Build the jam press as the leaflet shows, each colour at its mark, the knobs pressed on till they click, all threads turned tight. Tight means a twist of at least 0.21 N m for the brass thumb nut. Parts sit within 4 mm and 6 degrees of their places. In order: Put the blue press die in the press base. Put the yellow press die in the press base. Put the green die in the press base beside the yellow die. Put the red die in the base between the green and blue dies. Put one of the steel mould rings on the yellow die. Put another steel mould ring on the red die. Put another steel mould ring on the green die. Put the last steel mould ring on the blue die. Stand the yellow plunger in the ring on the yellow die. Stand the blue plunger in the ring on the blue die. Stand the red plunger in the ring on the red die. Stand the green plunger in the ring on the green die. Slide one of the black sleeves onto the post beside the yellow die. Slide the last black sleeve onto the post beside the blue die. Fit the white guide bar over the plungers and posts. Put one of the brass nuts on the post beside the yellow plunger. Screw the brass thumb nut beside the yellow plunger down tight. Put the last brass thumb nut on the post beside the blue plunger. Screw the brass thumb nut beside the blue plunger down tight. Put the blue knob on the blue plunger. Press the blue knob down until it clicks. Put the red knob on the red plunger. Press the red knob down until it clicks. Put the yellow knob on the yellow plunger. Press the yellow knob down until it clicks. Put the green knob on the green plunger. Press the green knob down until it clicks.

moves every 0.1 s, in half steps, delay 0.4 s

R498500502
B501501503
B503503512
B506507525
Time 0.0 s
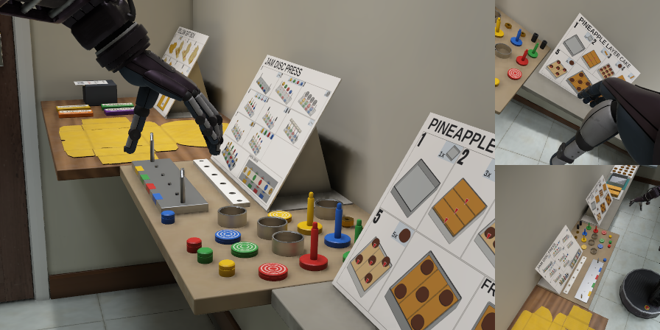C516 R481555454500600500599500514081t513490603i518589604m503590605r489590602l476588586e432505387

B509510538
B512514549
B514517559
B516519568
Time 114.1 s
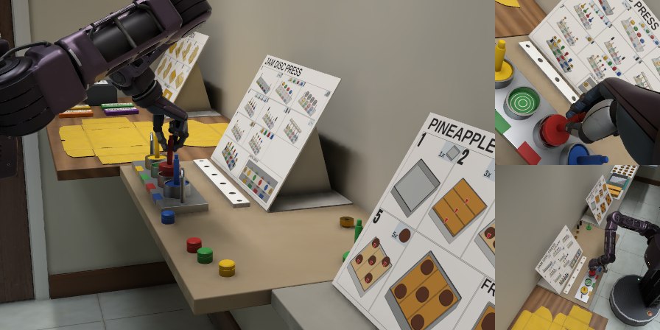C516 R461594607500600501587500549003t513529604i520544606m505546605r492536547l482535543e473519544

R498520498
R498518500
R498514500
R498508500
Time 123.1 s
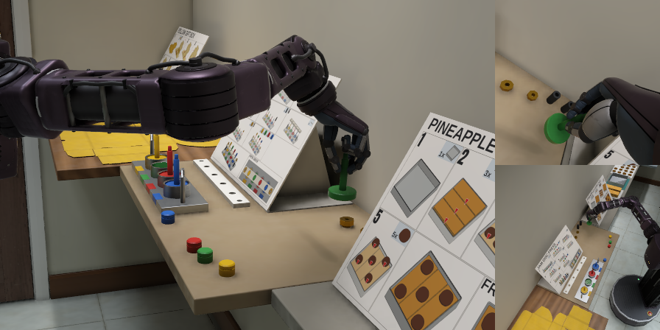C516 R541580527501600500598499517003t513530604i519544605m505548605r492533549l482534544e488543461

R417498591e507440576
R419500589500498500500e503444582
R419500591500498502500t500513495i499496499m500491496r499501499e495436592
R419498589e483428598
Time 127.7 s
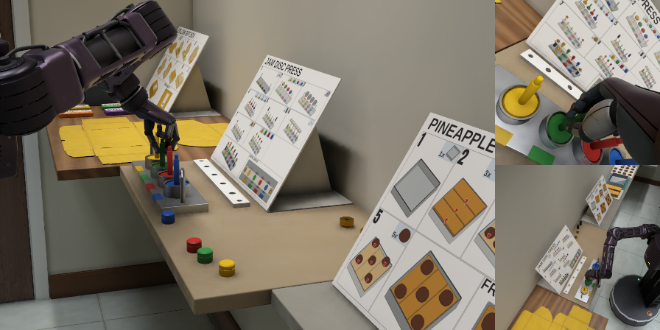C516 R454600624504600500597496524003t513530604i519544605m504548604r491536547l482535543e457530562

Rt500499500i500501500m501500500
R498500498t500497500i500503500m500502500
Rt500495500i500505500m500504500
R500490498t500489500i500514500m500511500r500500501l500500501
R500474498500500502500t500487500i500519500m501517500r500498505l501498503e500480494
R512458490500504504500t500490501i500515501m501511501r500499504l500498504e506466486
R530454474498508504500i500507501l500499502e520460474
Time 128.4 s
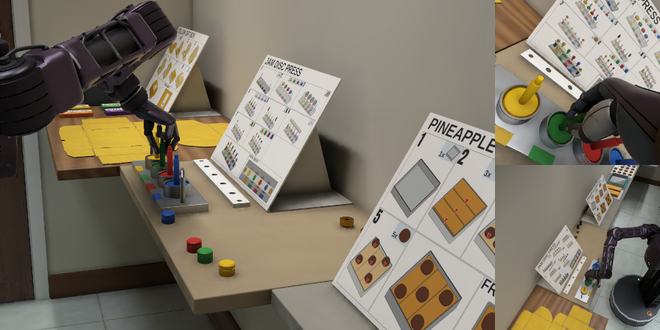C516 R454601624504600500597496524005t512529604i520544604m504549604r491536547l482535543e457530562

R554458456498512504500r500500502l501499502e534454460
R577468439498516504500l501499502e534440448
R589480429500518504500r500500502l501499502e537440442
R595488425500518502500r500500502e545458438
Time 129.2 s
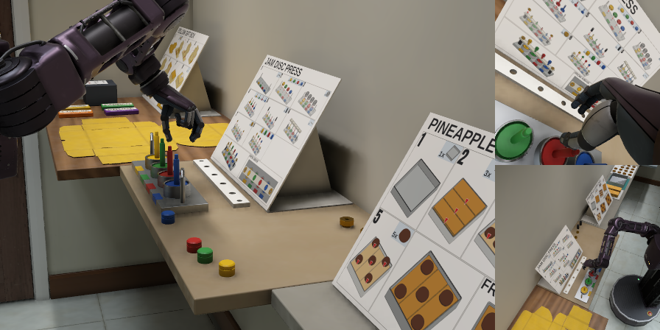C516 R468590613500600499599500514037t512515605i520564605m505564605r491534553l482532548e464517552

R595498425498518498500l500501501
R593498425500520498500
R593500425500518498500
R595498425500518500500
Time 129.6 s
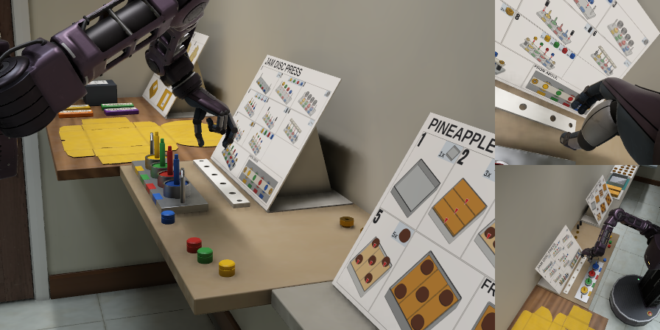C516 R487590598499600500600501502037t512515605i520564605m505564605r491534555l482532549e474513539

R595498425500518500500
R595498425500520500500
R595498423500520498500e522514444
R595498425500518498500e524522444
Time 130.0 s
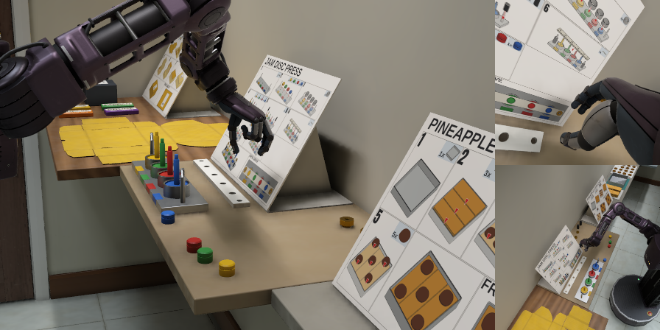C516 R505590584500600500599500490037t512515605i520564605m505564605r491534555l482533550e483514526

R593498425500518498500e524530444
R593500425498518498500
R593502425498518498500
R593502427500518498500e516542464
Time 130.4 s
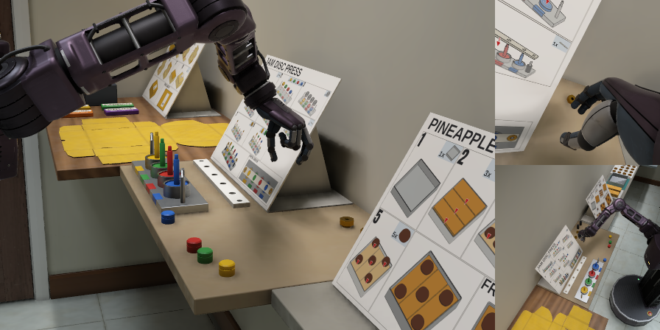C516 R524590569499600500597501478037t512515605i520564605m505564605r491534555l482533550e488517514

R593508425500518498500e518550472
R593518425500518498500e516556480
R585532431500518498500e514558496
R568546445500516498500
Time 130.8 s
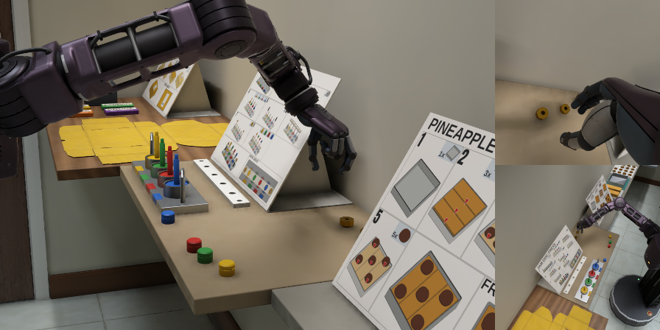C516 R543590555499600499594500466037t512515605i520564605m505564605r491534555l482533550e492523505

R546552462500512498500
R524546480500508498500e506546512
R508532494500506498500e502532508
hold
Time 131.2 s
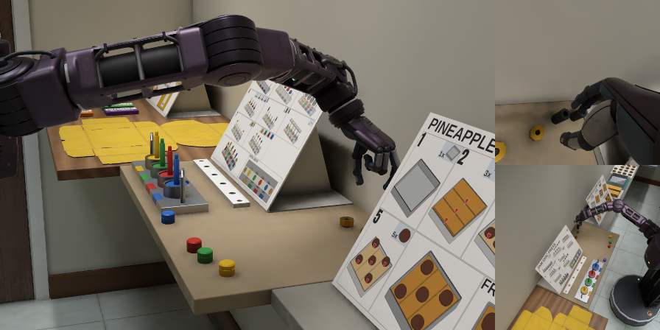C516 R561593540499600500589500455037t512515605i520564605m505564605r491534555l482533550e496533501

R498502502
hold
hold
hold
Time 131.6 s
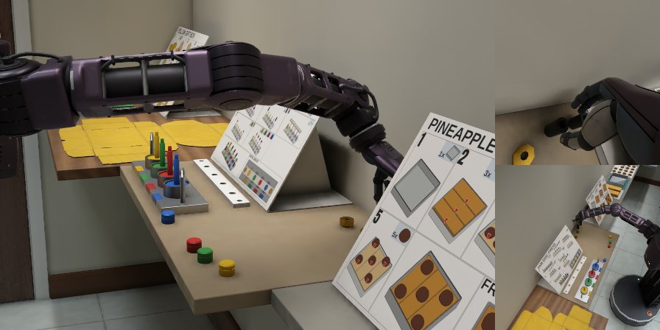C516 R567602535499600500586500449037t512515605i520564605m505564605r491534555l482533550e497542503

hold
hold
R496498502
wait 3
R496506500
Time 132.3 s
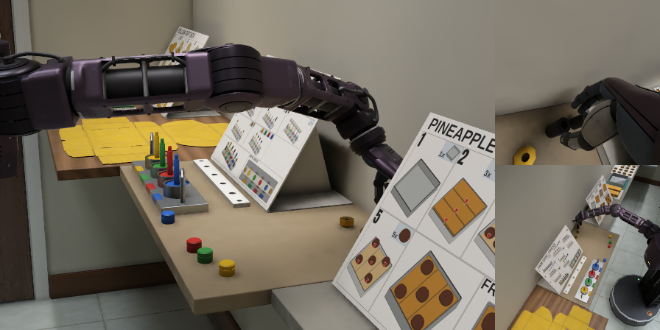C516 R568603535500600499586500449037t512515605i520564605m505564605r491534555l482533550e497542504

R496516498
R496528500
R498532500
R498528500
R498522498
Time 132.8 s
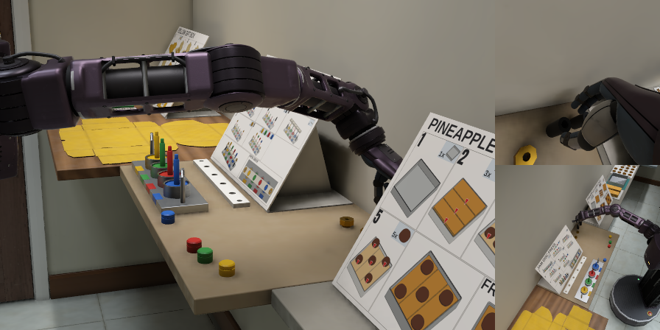C516 R567603535500600500586500449037t512515605i520564605m505564605r491534555l482533550e497542504

hold
R496504500
hold
hold
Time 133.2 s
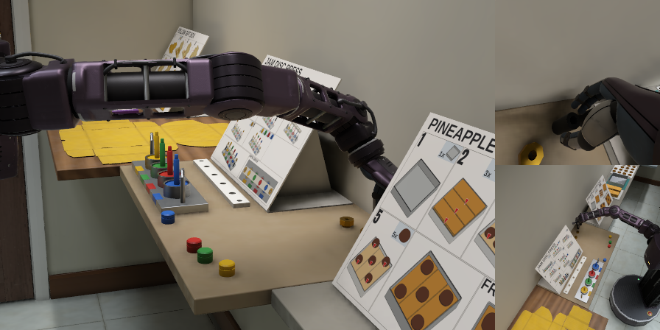C516 R567609535500600499586500449037t512515605i520564605m505564605r491534555l482533550e497545505

hold
R498480498
R498462498
R498452500502500500500
R496458500
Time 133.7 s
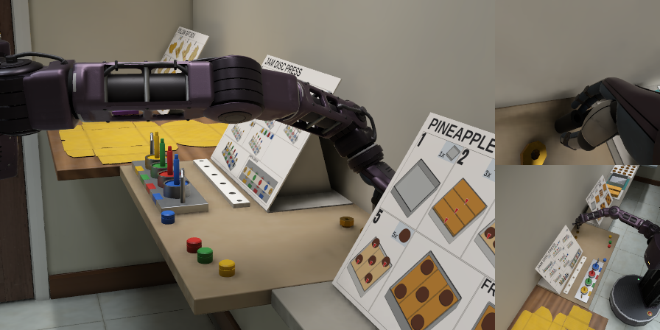C516 R567611535500600499586500449037t512515605i520564605m505564605r491534555l482533550e497546505

R496472500
hold
R498496500
hold
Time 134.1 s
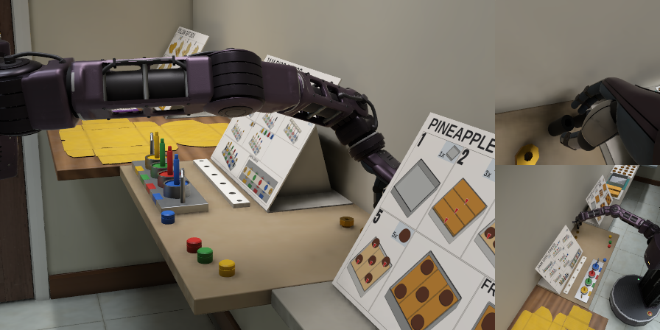C516 R567605535500600500586500449037t512515605i520564605m505564605r491534555l482533550e497544503

hold
hold
R498500502
hold
hold
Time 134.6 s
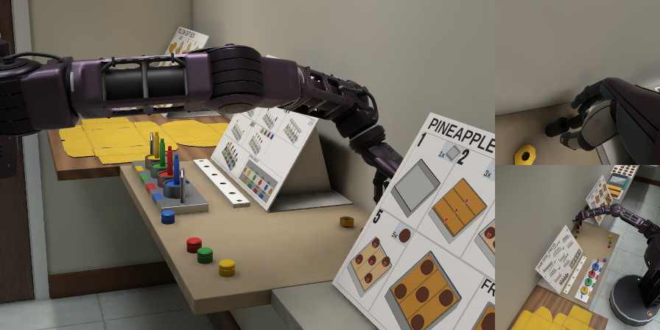C516 R567602535500600500586500449037t512515605i520564605m505564605r491534555l482533550e497542503

hold
R496508498
R496518498
R498528498
R498530500
R498530500
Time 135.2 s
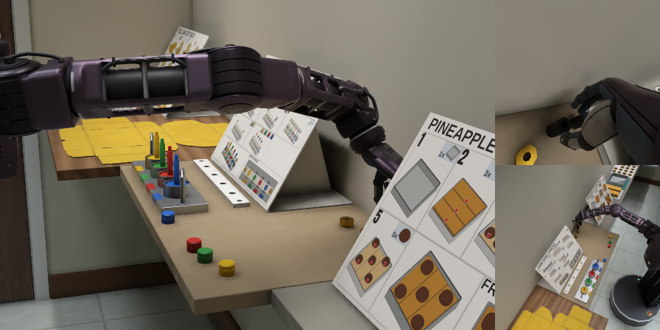C516 R567603536500600500586500449037t512515605i520564605m505564605r491534555l482533550e497542503

R496524500
hold
hold
R498498500
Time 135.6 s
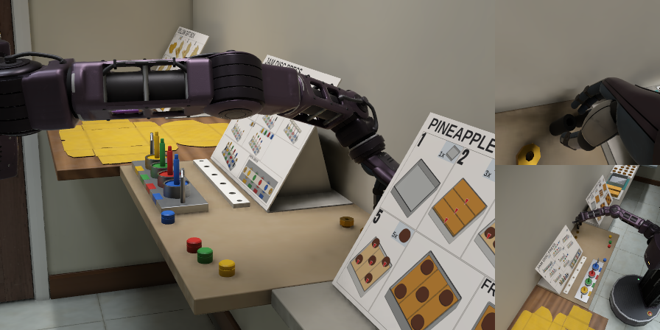C516 R567607535500600500586500449037t512515605i520564605m505564605r491534555l482533550e497545504

hold
hold
R498480498
R498464498
R498452500
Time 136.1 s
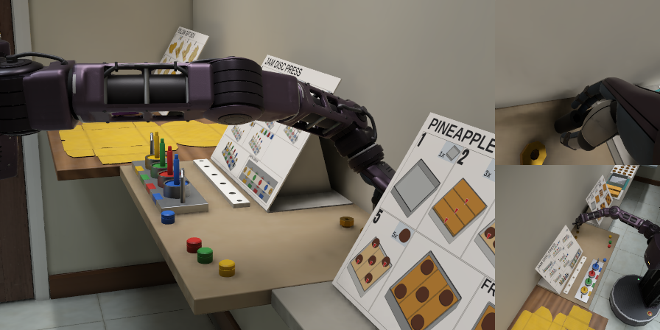C516 R567611535500600500586500449037t512515605i520564605m505564605r491534555l482533550e497547504

R496458500
R496470500
hold
R498496500
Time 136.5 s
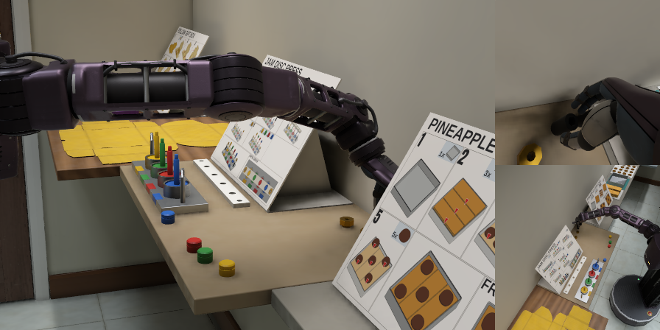C516 R567607535500600500586500449037t512515605i520564605m505564605r491534555l482533550e497545503

hold
hold
hold
R498498500
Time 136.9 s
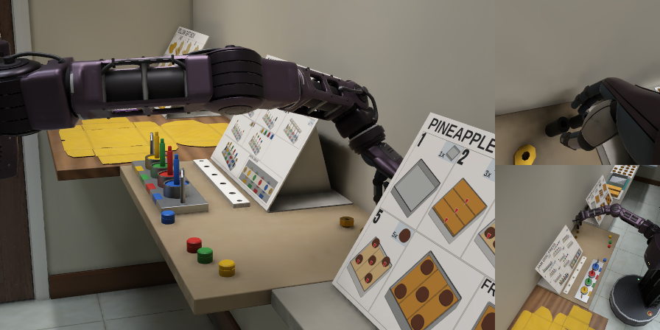C516 R567602535500600500586500449037t512515605i520564605m505564605r491534555l482533550e497543502

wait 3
R496508500
R496518500
R496530500
R498534500
R498532500
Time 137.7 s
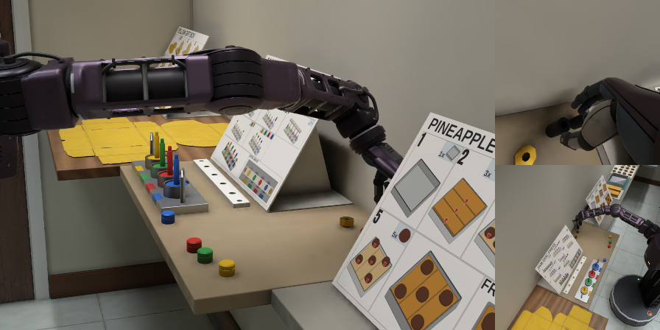C516 R567602535500600500586500449037t512515605i520564605m505564605r491534555l482533550e497543503

R498524500e500508512
R496512500e502504508
Re500500502
hold
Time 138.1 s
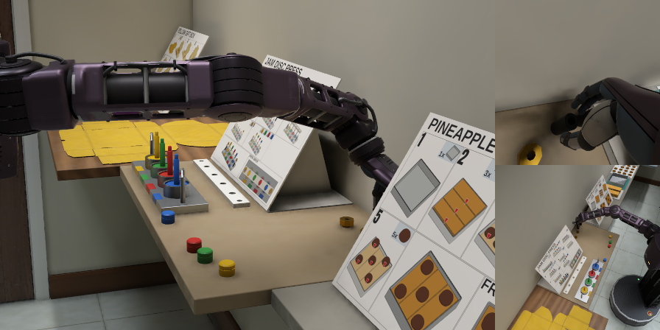C516 R567608535500600500586500449037t512515605i520564605m505564605r491534555l482533550e497546503

hold
hold
hold
R498480500
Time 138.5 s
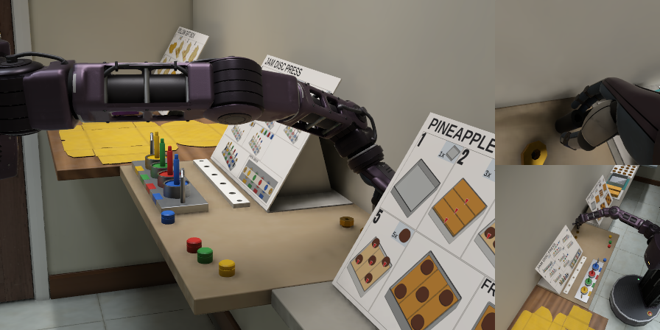C516 R567611536500600500586500449037t512515605i520564605m505564605r491534555l482533550e497547505

R498464500
R498452500
R496456500
R496472500
hold
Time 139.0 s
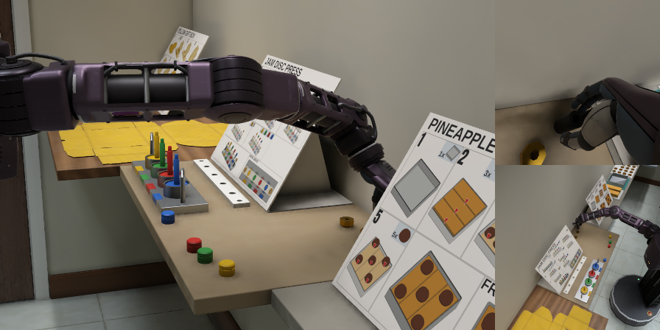C516 R567609536500600500586500449037t512515605i520564605m505564605r491534555l482533550e497546504

hold
R498498500
hold
hold
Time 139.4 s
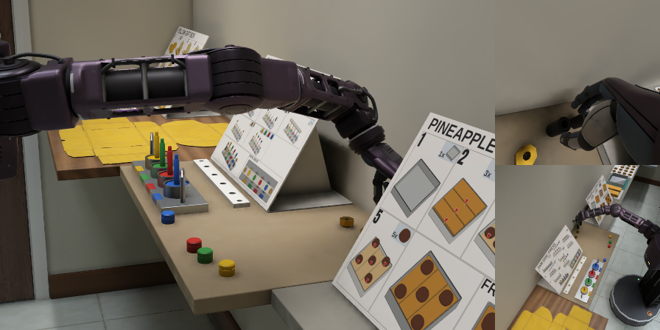C516 R567602536500600500586500449037t512515605i520564605m505564605r491534555l482533550e497543503

R498498500
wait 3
R498508500
R498518498
R496530498
R496534498
R496532500
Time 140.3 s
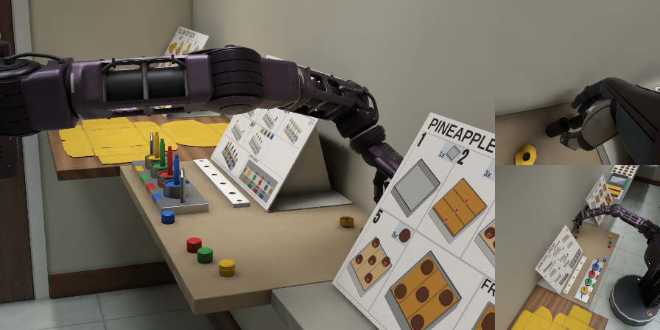C516 R567602536500600500586500449037t512515605i520564605m505564605r491534555l482533550e497543503

R498522500
R498512500
hold
hold
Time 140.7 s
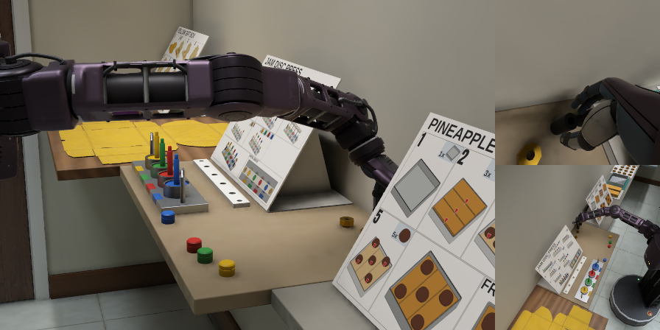C516 R567608535500600500586500449037t512515605i520564605m505564605r491534555l482533550e497545503

hold
R498480500
R498462500
R496452500e500472494
R496458500
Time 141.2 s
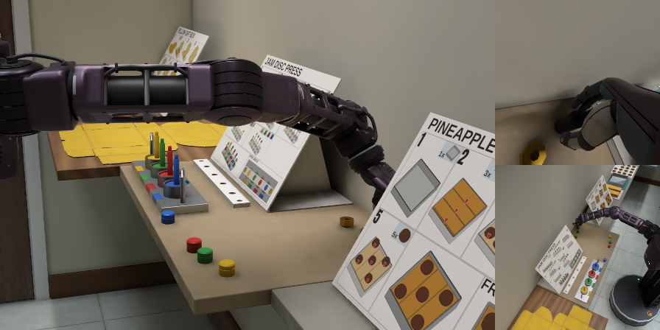C516 R567611535500600500586500449037t512515605i520564605m505564605r491534555l482533550e497547504

R496472500
hold
R498496498498500500500
hold
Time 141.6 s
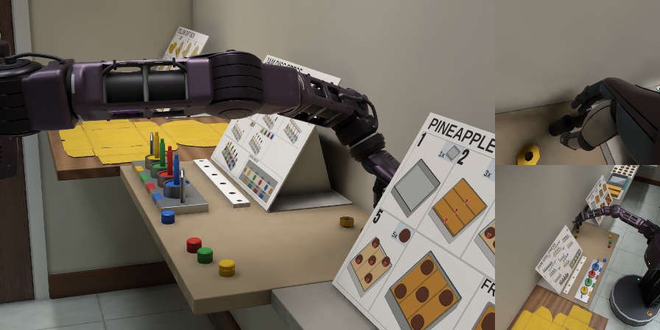C516 R567605535500600500586500449037t512515605i520564605m505564605r491534555l482533550e497544503

R498498500
hold
hold
R496498502
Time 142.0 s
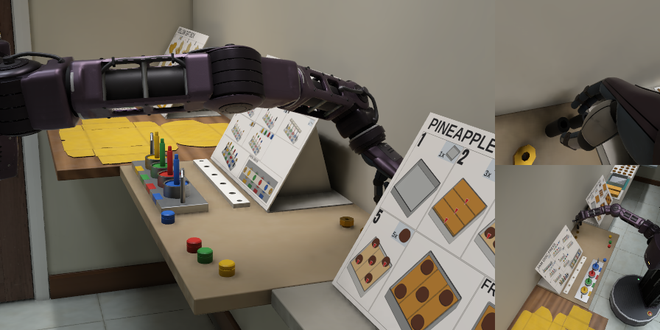C516 R567602535500600500586500449037t512515605i520564605m505564605r491534555l482533550e497542503

hold
hold
hold
R498508500
R498520500
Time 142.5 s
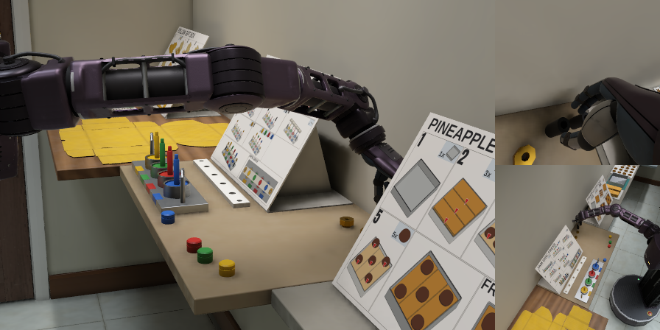C516 R567602535500600499586500449037t512515605i520564605m505564605r491534555l482533550e497542503

R498530500
R498532500
R496530498
R496522498
R496512498
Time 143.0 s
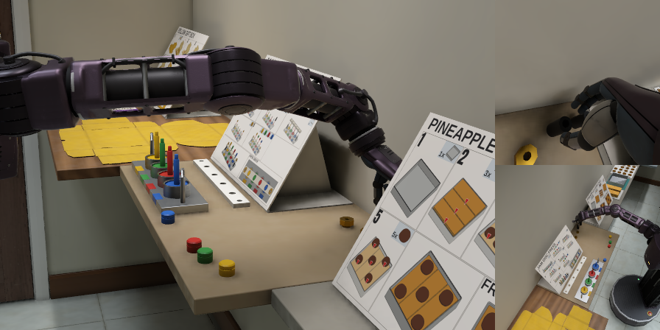C516 R567604536500600499586500449037t512515605i520564605m505564605r491534555l482533550e497543504

hold
hold
R498498500
hold
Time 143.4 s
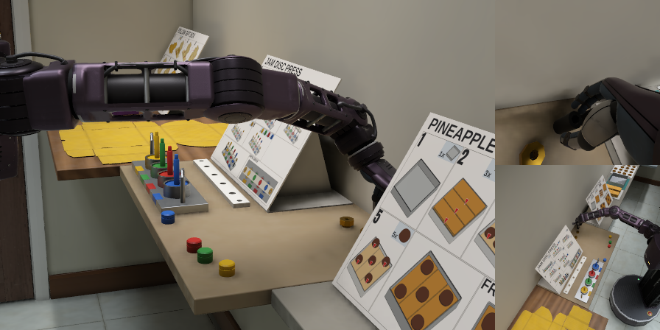C516 R567610535500600499586500449037t512515605i520564605m505564605r491534555l482533550e497547504

hold
R498480500
R496464500
R496452500
R496456500
R498472500
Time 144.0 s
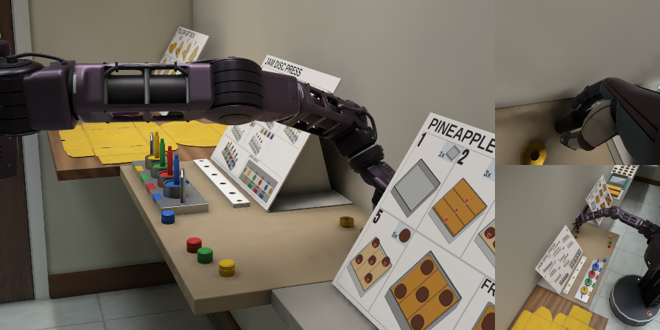C516 R567611535500600499586500449037t512515605i520564605m505564605r491534555l482533550e497547505

R498488500
hold
hold
R498496500
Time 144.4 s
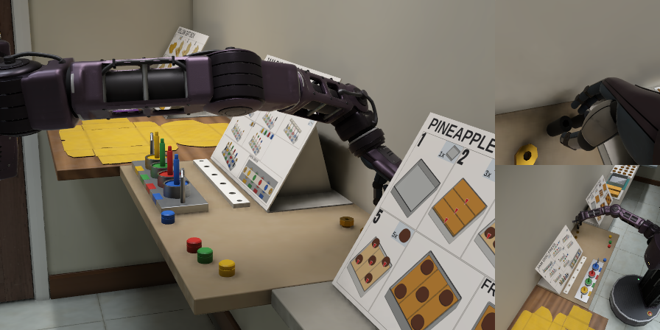C516 R567603535500600500586500449037t512515605i520564605m505564605r491534555l482533550e497544503

hold
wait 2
R498508500502500498500
R496518500
R496530498
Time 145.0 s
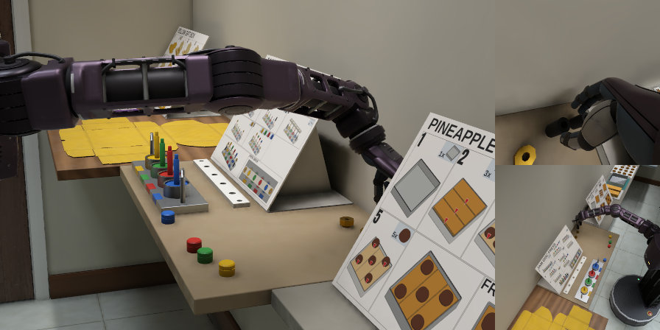C516 R567602535500600499586500449037t512515605i520564605m505564605r491534555l482533550e497543503

R496534498
R498532500
R498524500e500510510
R498512500
R498502500500500500500
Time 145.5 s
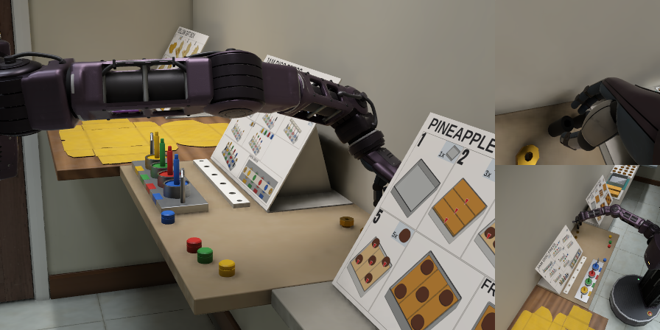C516 R567605536501600500586500449037t512515605i520564605m505564605r491534555l482533550e497544503

hold
hold
R496480500
R496464500
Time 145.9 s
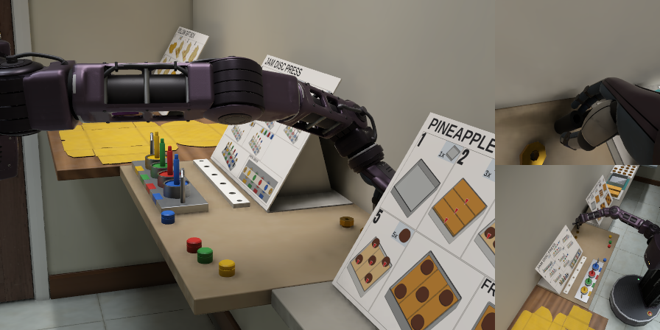C516 R567611535501600500586500449037t512515605i520564605m505564605r491534555l482533550e497547504

R496454500
R498458498
R498470500
hold
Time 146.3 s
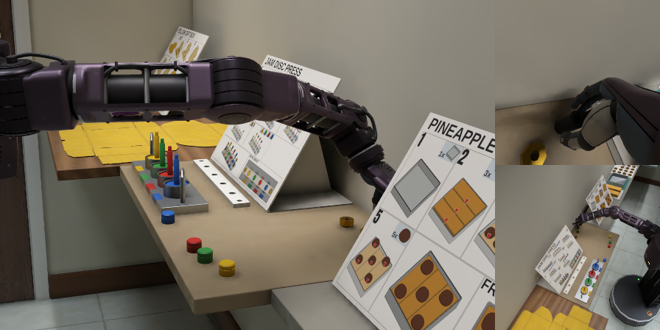C516 R567610535500600500586500449037t512515605i520564605m505564605r491534555l482533550e497546504

hold
hold
R496510498
R496520498
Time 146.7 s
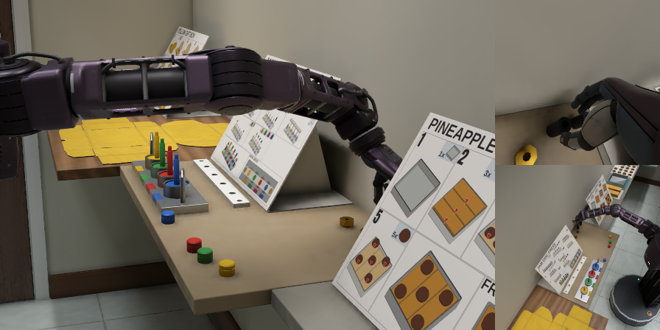C516 R567603535500600500586500449037t512515605i520564605m505564605r491534555l482533550e497543503

R498530498
R498532500
R498532500
R496524502
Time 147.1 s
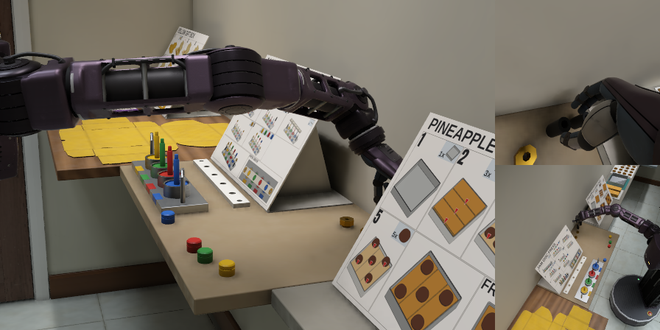C516 R567603535500600500586500449037t512515605i520564605m505564605r491534555l482533550e497543503

R496512500
hold
R498498500
R498498500
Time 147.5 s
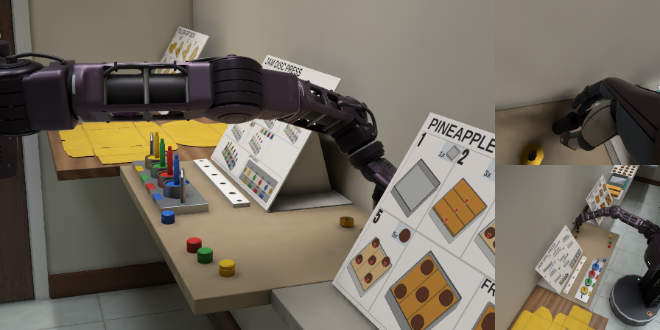C516 R567610535500600500586500449037t512515605i520564605m505564605r491534555l482533550e497546504

hold
Rt500506500i500495500m501495500
R498498500
Rt500506500i500495500m500495500
Rt500506500i500495500m500495500
Rt500505500i500495500m500495500
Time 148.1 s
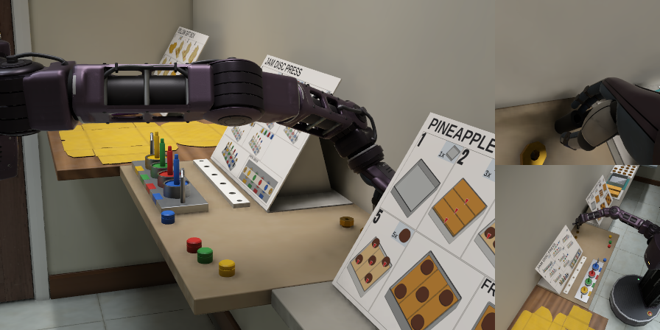C516 R567611535500600500586500449037t512515605i520564605m505564605r491534555l482533550e497547504

Rt500505500i500494500m500495500
R498498500t500501500i500494500m500495500
Rt501505498i500498499m500498499
Rt501512496i499496498m500497498r500500499l500500499
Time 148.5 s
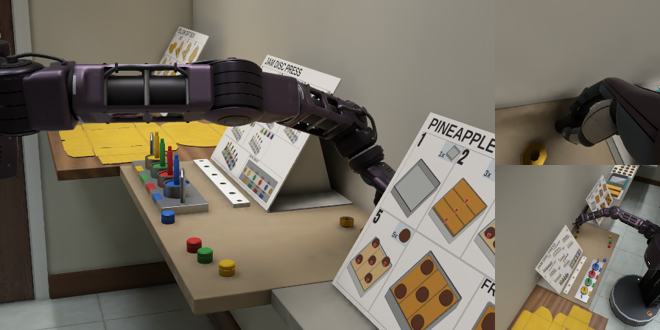C516 R567611535500600500586500449022t512523605i520557606m505557605r491534555l482533550e497547504

Rt502519494i499494498m499495497r500500497l501500498
R496488500i499492497m499493497
R496472500500498500500i499491497l501500498
R492448502500492500500r500500498l501500498e502468484
